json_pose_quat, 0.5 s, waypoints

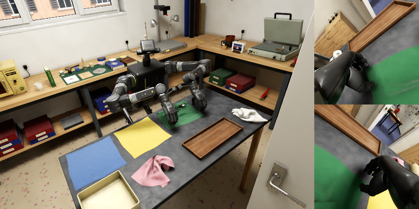R 553 -147 58, 0 0 -100, 100 -8 0, 35, tips 15 22 124, 21 72 125, 4 72 125, -13 73 121, -27 75 109. L 562 78 59, 0 0 -100, -100 0 0, 46, tips 15 -16 124, 21 -77 126, 4 -78 125, -13 -78 122, -28 -80 109. Base. Camera 1325 -757 823, -71 46 -54, 58 81 -8
{"right": {"position": [0.553, -0.147, 0.058], "rotation": [0.001, -0.735, -0.678, 0.002], "gripper": 0.035, "thumb": [0.015, 0.022, 0.124], "index": [0.021, 0.072, 0.125], "middle": [0.004, 0.072, 0.125], "ring": [-0.013, 0.073, 0.121], "little": [-0.027, 0.075, 0.109]}, "left": {"position": [0.562, 0.078, 0.059], "rotation": [0.002, -0.707, 0.708, 0.001], "gripper": 0.046, "thumb": [0.015, -0.016, 0.124], "index": [0.021, -0.077, 0.126], "middle": [0.004, -0.078, 0.125], "ring": [-0.013, -0.078, 0.122], "little": [-0.028, -0.080, 0.109]}, "base": [0.000, 0.000, 0.000]}

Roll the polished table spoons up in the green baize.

{"right": {"position": [0.554, -0.133, 0.055], "rotation": [0.002, -0.752, -0.659, 0.003], "gripper": 0.036, "thumb": [0.015, 0.021, 0.124], "middle": [0.004, 0.072, 0.126], "ring": [-0.013, 0.074, 0.121], "little": [-0.028, 0.075, 0.109]}, "left": {"position": [0.581, 0.086, 0.055], "rotation": [0.003, -0.707, 0.708, -0.001], "gripper": 0.047, "little": [-0.027, -0.079, 0.109]}}
